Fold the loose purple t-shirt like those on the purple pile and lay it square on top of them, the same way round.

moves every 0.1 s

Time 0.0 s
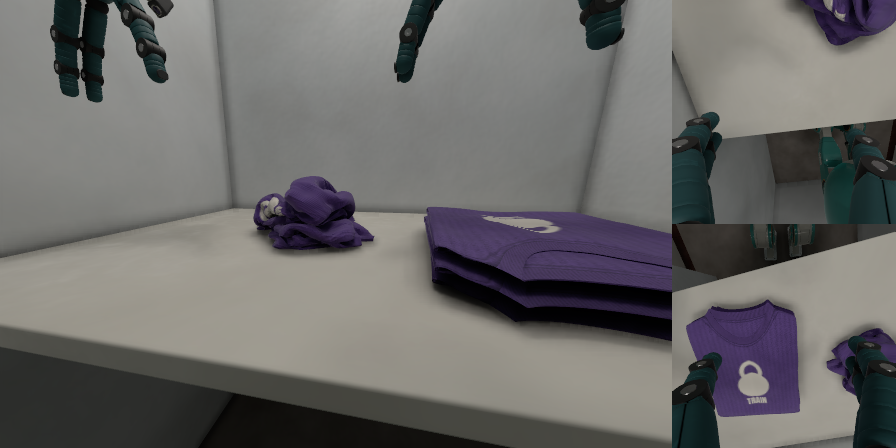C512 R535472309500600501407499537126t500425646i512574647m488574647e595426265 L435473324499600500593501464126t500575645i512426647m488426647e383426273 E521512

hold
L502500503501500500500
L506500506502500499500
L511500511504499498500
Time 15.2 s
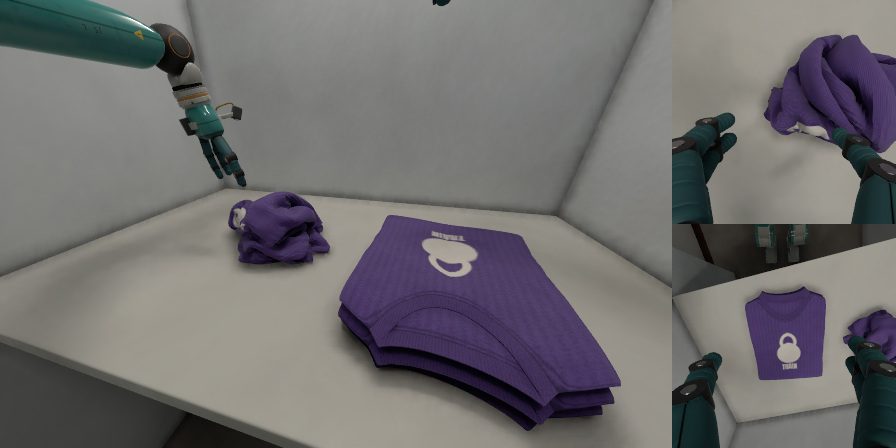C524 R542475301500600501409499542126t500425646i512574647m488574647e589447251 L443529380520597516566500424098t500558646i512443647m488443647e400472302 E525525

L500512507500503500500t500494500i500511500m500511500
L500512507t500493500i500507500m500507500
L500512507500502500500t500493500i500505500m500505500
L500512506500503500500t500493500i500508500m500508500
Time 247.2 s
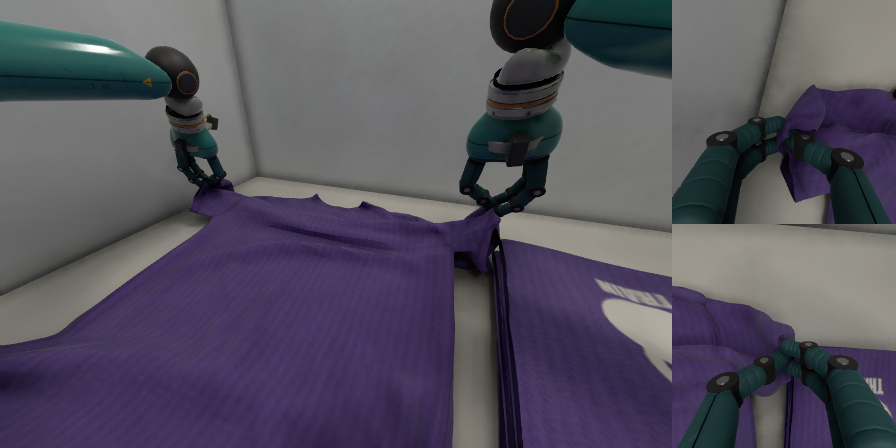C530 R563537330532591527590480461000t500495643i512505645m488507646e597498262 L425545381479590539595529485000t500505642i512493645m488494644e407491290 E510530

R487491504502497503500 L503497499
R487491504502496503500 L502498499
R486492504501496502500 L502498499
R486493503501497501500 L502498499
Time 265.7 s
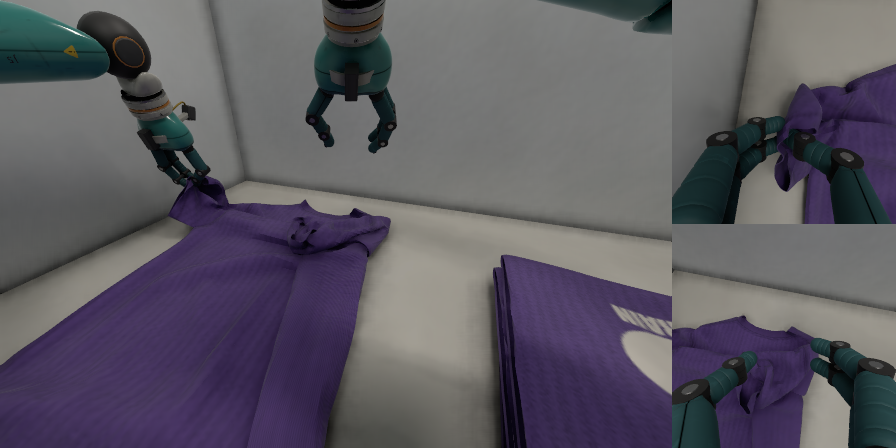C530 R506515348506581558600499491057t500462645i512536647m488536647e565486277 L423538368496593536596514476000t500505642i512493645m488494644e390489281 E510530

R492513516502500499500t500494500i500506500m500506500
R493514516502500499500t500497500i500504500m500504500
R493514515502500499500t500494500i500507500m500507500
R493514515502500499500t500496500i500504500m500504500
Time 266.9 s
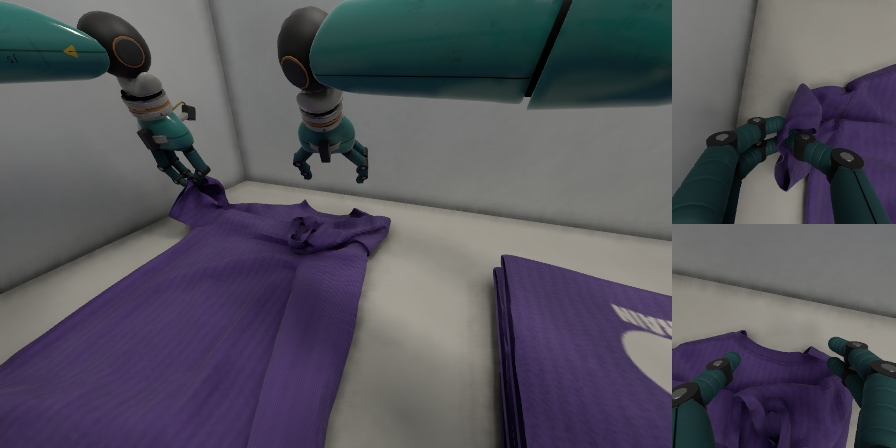C530 R499535364510576564599495491094t500444646i512555647m488555647e548490276 L423538368496593536596514476000t500505642i512493645m488494644e390489281 E510530

R498517504t500492500i500508499m500508500
R498517503502500499500t500497500i500502500m500502500
R498517502t500492500i500508500m500507500
R499517501t500495500
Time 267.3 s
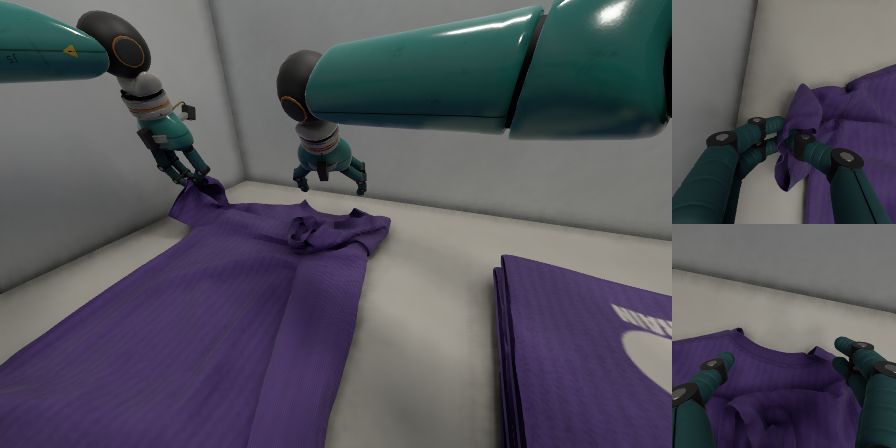C530 R498542365511575566599493491107t500437646i512561647m488561647e545493275 L423538368496593536596514476000t500505642i512493645m488494644e389489281 E510530

R500518500501500500500
R501519500
R500517500
R499515500
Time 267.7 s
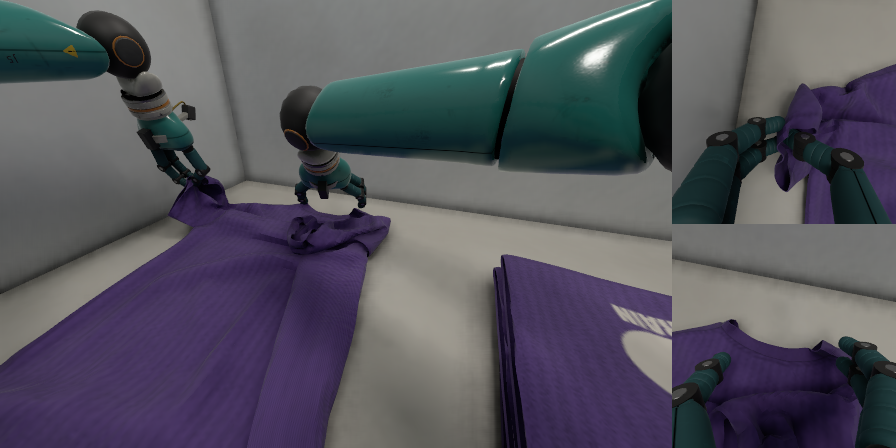C530 R498550365511574566599493491112t500435646i512564647m488563647e543496273 L423538368496593536596514476000t500505642i512493645m488494644e389489281 E510530

R500512500
R500508500
R500504500
hold
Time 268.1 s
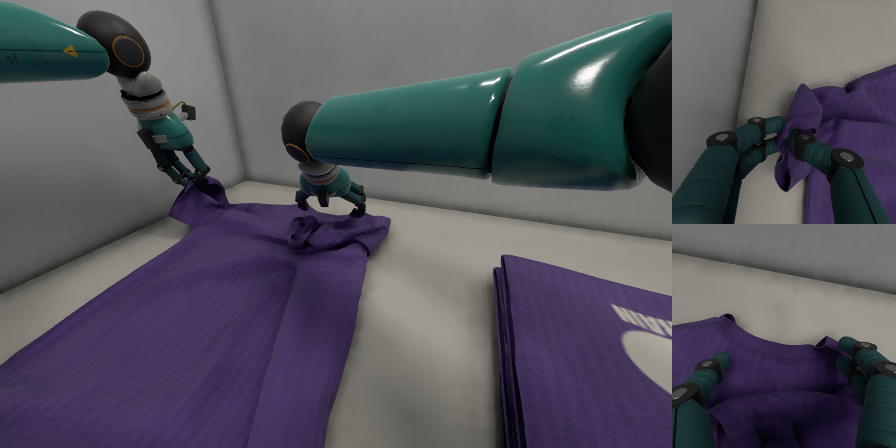C530 R498553365511574566599493490112t500435646i512564647m488563647e541498272 L423538368496593536596514476000t500505642i512493645m488494644e389489281 E510530

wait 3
R500501500
R500503500
R500505500
R500506500
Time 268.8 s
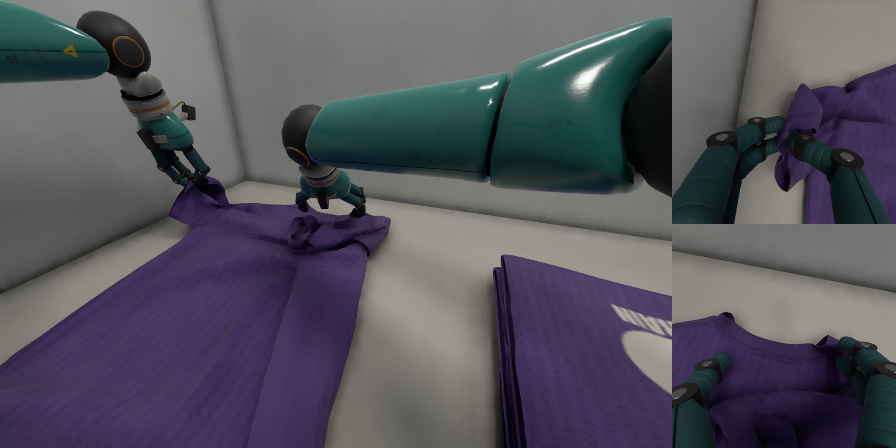C530 R498554365511574566599493491112t500435646i512564647m488563647e541498272 L423538368496593536596514476000t500505642i512493645m488494644e389489281 E510530

R500506500
R500506500
R500504500
R500503500
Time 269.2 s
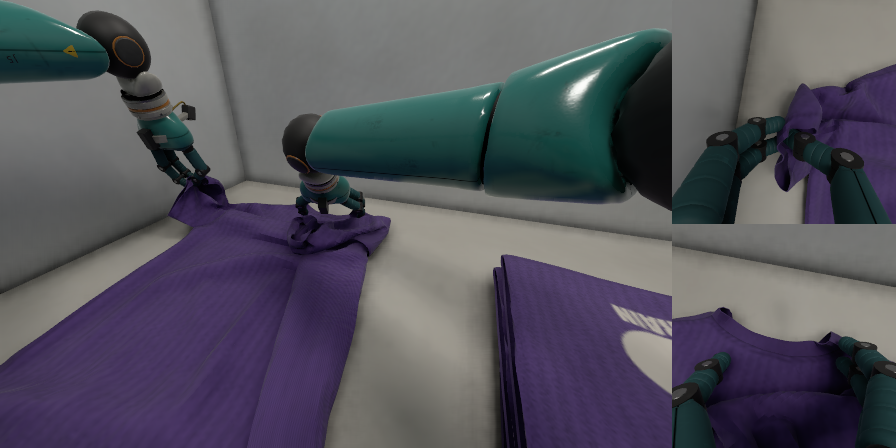C530 R498557365511574566599493491112t500435646i512564647m488563647e540499271 L423538368496593536596514476000t500505642i512493645m488494644e389489281 E510530

R500503500
R500504500
R500503500
R500503500
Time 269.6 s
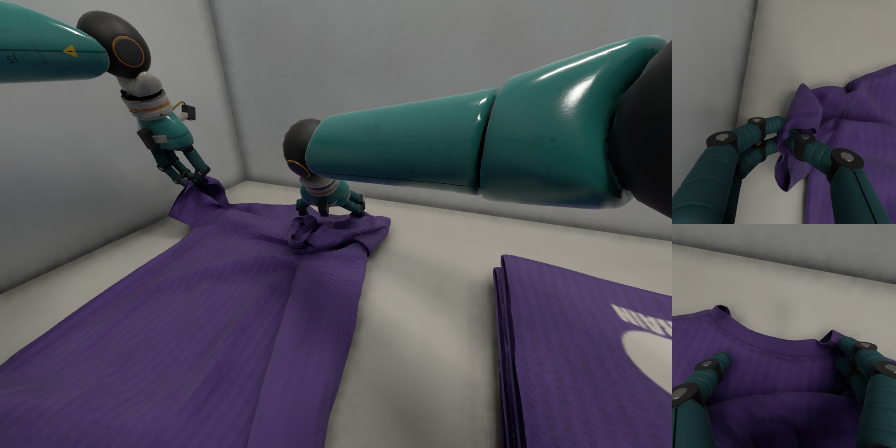C530 R498558365511574566599493491112t500435646i512564647m488563647e539500271 L423538368496593536596514476000t500505642i512493645m488494644e389489281 E510530

R500503500
R500503500
R500503500
R500503500m500501500
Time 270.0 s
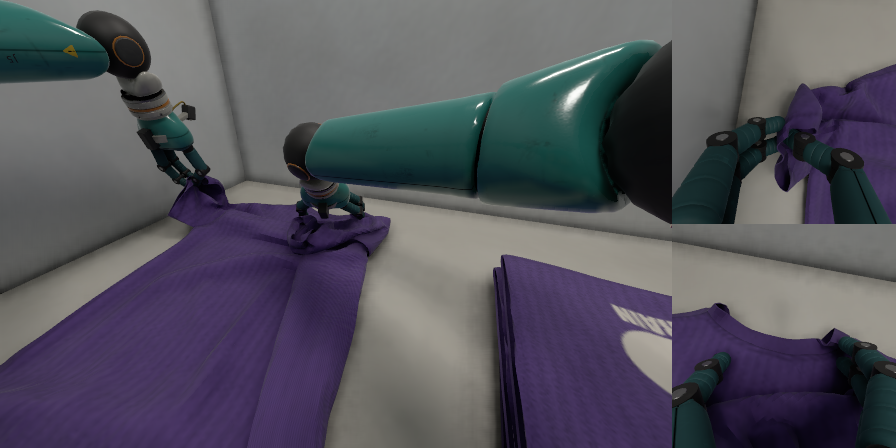C530 R498559365511574566599493491112t500435646i512564647m488564647e539500271 L423538368496593537596514476000t500505642i512493645m488494644e389489281 E510530

R500500500
hold
hold
hold
hold
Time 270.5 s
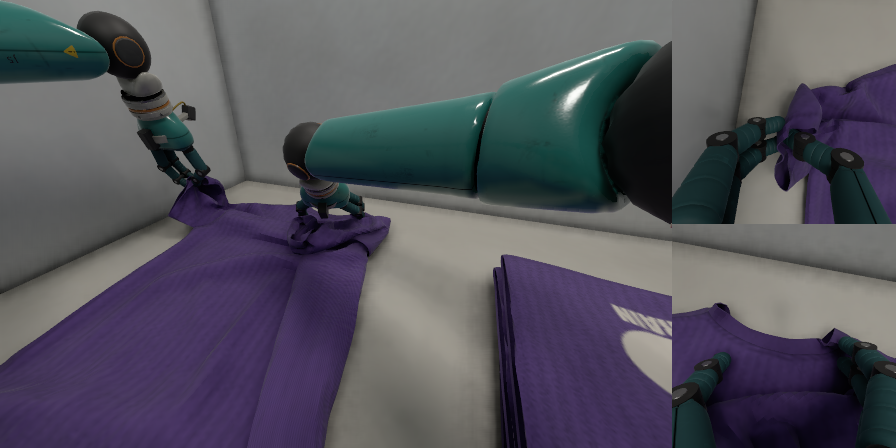C530 R498559365511574566599493491112t500435646i512564647m488564647e539500271 L423538368496593536596514476000t500505642i512493645m488494644e389489281 E510530

hold
Rm500500499
hold
R500501500
R500502500
hold
R501501501
R501502502
